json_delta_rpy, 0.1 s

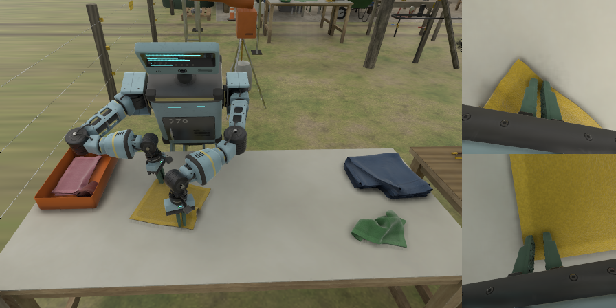R 341 -126 17, 1 14 -99, 96 -26 -2, 15. L 617 -9 17, 9 2 -100, 26 -97 1, 8. Base. Camera 1417 136 931, -81 5 -58, 5 100 1

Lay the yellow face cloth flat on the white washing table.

{"left": {"position": {"x": 1.2, "y": -1.7, "z": -0.3}, "rotation": {"roll": 0.0, "pitch": 0.0, "yaw": -0.7}, "grip": 0.08}}
